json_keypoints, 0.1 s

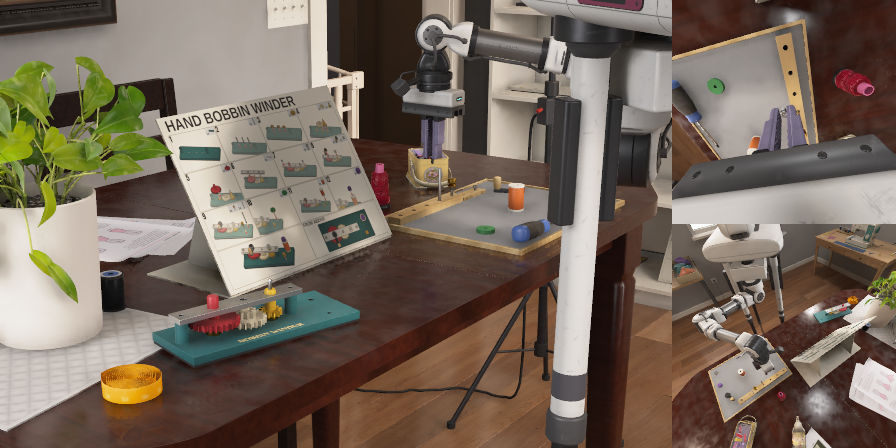R 734 72 131, 1 0 -100, 86 51 0, 10. Base. Camera -1139 999 583, 90 -35 -27, -37 -93 -1
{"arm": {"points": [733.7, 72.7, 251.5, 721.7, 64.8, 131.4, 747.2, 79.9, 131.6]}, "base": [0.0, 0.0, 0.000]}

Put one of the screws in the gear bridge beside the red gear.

{"arm": {"points": [699.3, 116.4, 253.3, 691.9, 110.0, 133.3, 707.6, 122.5, 133.3]}, "base": [-0.3, 0.1, 0.000]}
